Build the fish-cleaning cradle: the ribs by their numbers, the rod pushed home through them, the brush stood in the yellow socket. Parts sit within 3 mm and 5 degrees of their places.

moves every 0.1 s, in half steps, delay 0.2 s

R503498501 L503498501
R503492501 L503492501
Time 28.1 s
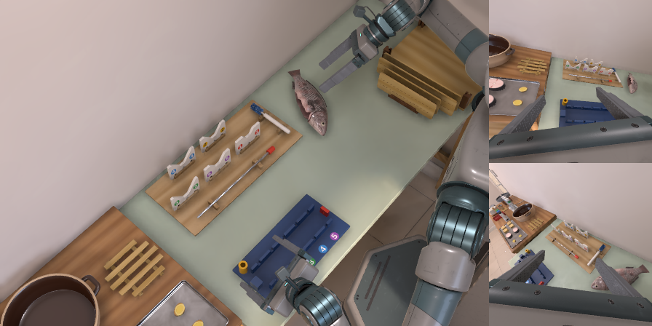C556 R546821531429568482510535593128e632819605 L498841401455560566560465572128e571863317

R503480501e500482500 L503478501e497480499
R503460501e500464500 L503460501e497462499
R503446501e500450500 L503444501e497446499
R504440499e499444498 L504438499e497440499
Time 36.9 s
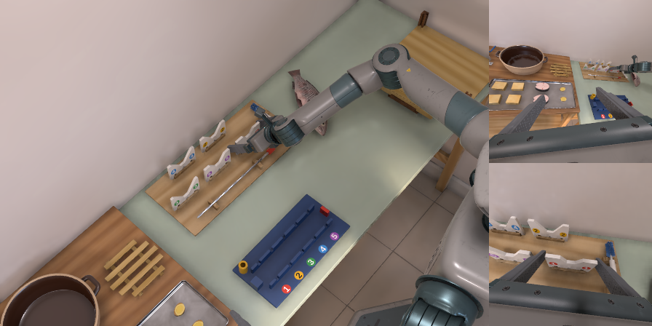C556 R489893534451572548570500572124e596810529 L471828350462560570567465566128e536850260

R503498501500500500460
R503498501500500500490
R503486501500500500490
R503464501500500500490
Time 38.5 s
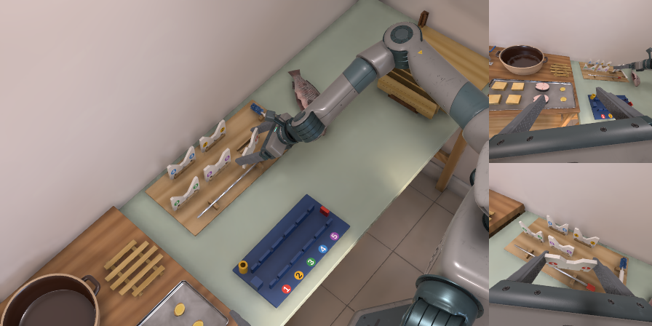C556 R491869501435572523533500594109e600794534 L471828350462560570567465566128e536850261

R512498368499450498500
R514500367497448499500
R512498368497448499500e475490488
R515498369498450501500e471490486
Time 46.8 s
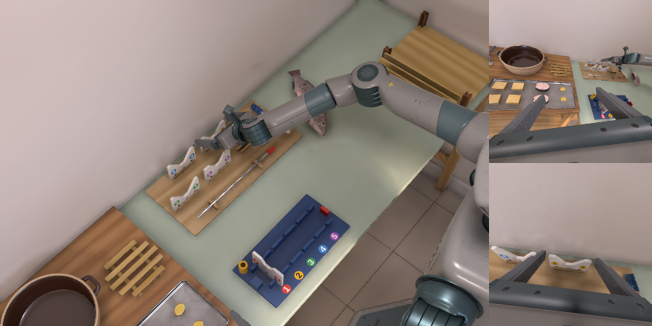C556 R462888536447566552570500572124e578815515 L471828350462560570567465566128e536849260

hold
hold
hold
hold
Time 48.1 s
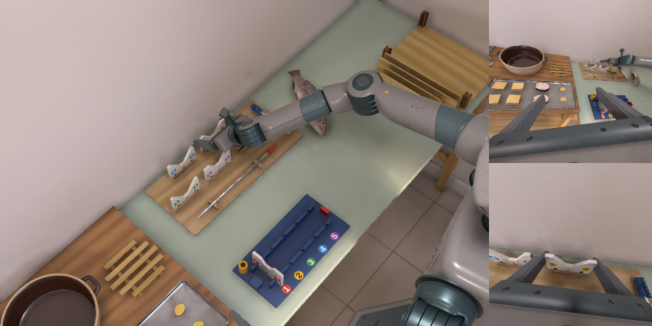C556 R460888538447566553570500571109e577816514 L471828350462560570567465566128e536849260

R522392451500480500500e536430546
R534422419500466500500
R542454394500458500500
R547480381500452500500
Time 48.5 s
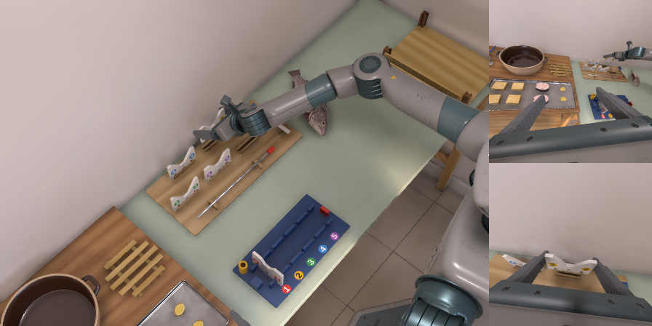C556 R463871531442566548563499577109e582805521 L471828350462560571567465566128e536850260

R548494375500450500500e550490534
R550500374499448498500
R552500373497448499500
R553500372497448499500e540492524
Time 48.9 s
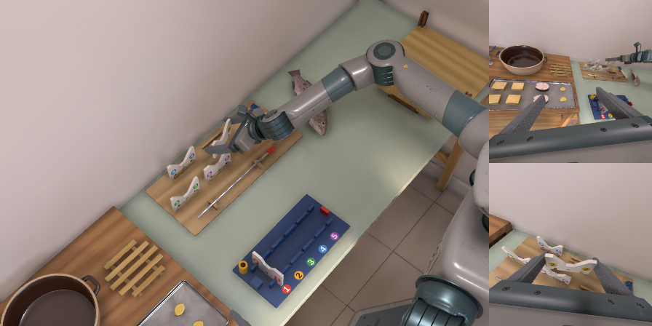C556 R470868512431566531540499592109e591802528 L471828350462560571567465566128e536850260

R552500370498448501500e531494517
R552500370500448500500e523490513
R553500372500450500500e520492511
R555500371499450498500e512490507
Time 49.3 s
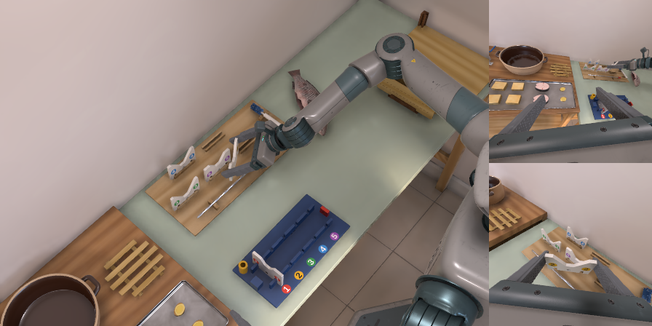C556 R479869491425566510512499599109e597801531 L471828350462560571567465566128e536850260

R556500372497450499500e508490504
R557500374497448499500e501482502
R559500373498448501500e494478499
R559498373500450500500e489476498
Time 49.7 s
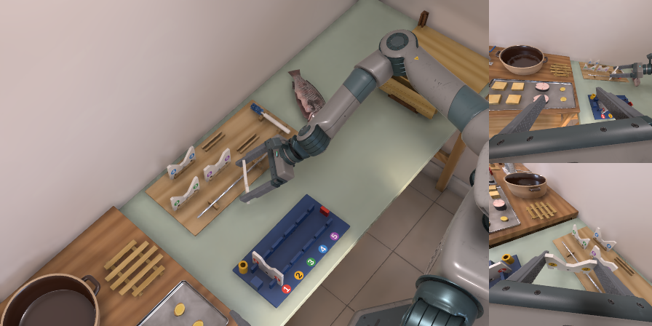C556 R488869470426566488484499599109e599799533 L471828350462560571567465566128e536850260

R559498373500450500500e480478492
R559498373499450498500e473472489
R560498375500448500500e463468481
R561498376500450500500e455462477
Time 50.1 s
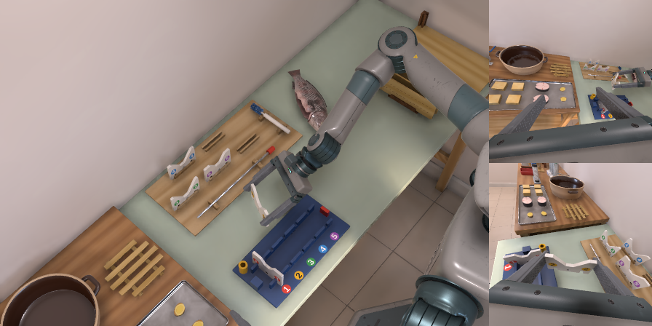C556 R498869449432566468456499590109e597796532 L471828350462560570567465566128e536849260

R562500378500450500500
R553510396499458498500
R539524425499470498500
R524528460499482498500
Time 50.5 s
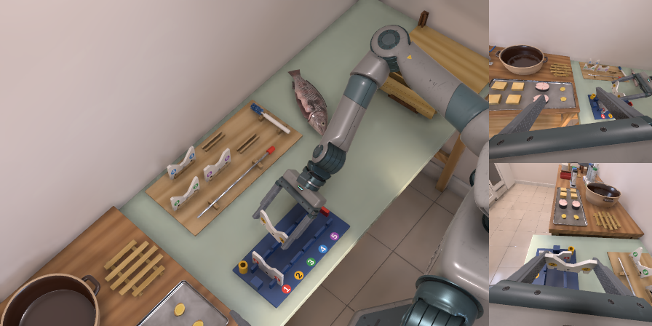C556 R507869430444566450433499574109e590791528 L471828350462560570567465566128e536850260

R512520482
hold
hold
hold
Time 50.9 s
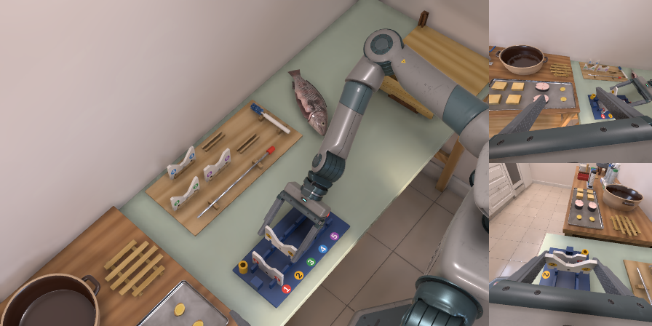C556 R510873424448566446427500569109e587792526 L471828350462560570567465566128e536850260

R503518501
R503538501
R503558501e509574499
R503564501e511578498
R503560501e509570496
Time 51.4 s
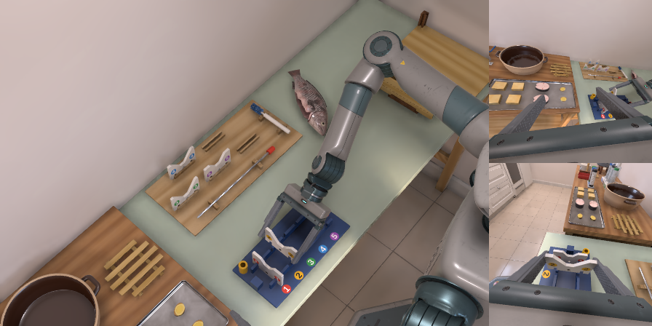C556 R510877424449566446427500569109e587798526 L471828350462560570567465566128e536850260

R503550501e507552496
R503540501e504540495
R503534501
R503528501
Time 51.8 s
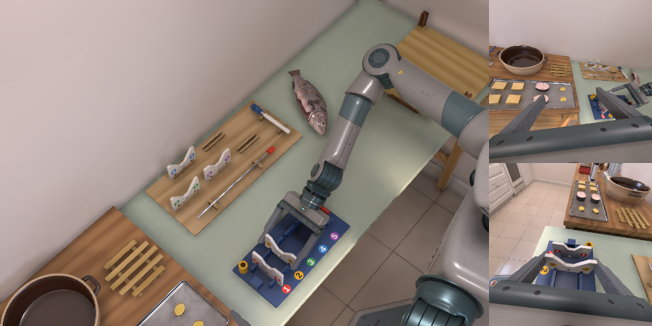C556 R510887424449566446427500569109e589808525 L471828350462560570567465566128e536849260

R503524501e508532497
Re509526499
R503508501
R503504501500500500500
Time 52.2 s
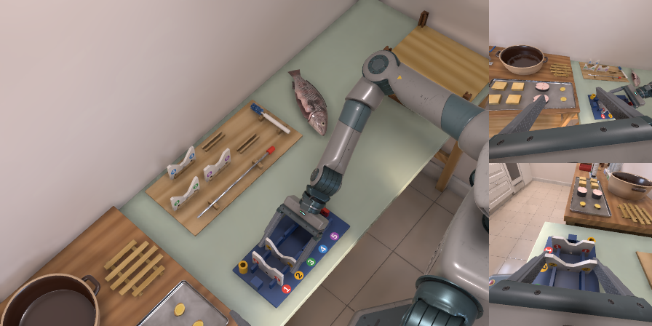C556 R510892424448566446427500569109e590813525 L471828350462560570567465566128e536849260

hold
hold
R503504501500500500515
hold
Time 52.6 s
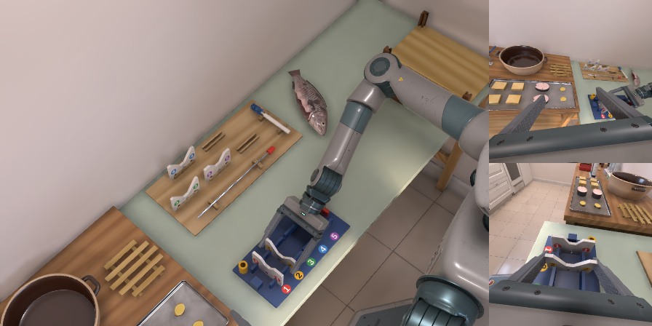C556 R510892424448566446427500569109e590814525 L471828350462560570567465566128e536849260

hold
hold
R504494499
R507476503
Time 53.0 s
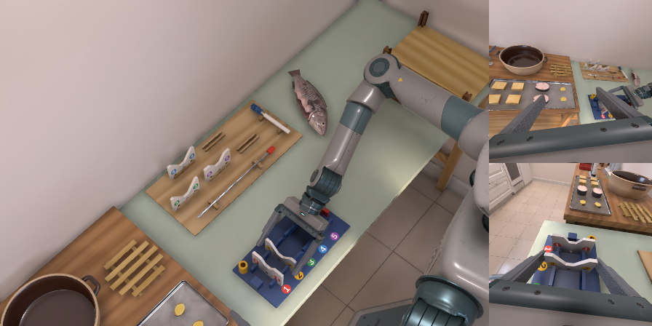C556 R510892424448566446427500569124e591814525 L471828350462560570567465566128e536849260

R511454509e503460512
R514420517500502500500e510432522
R514400524500506500500e515416526
R491410537500518500500e515440519
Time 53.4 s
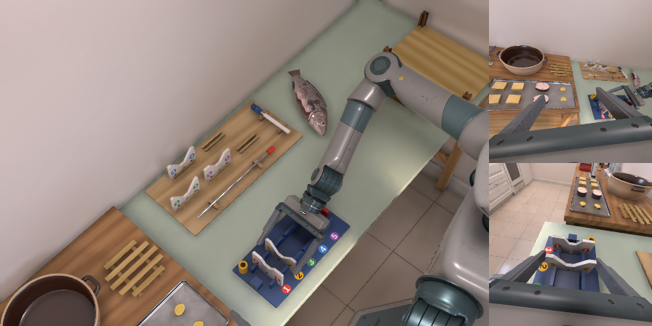C556 R511888425448566446428500569124e591810527 L471828350462560570567465566128e536850260

R465440545499530498500
R442470554501540497500
R432488556501546497500
R429498556501548497500e487546485
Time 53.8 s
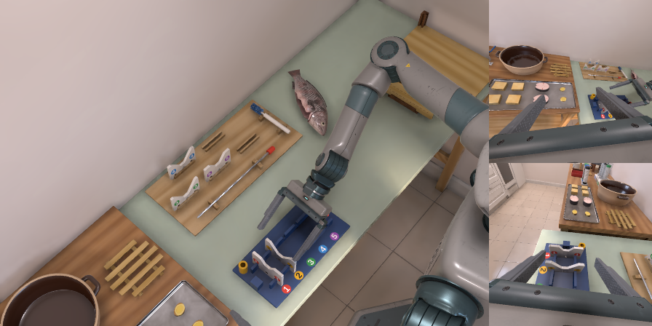C556 R508875431443566452436500577124e594804529 L471828350461560571567465566128e536849260

R427500557499550498500e481546479
R429500556500550500500e473540475
R429500556500550500500
R431500554502548499500
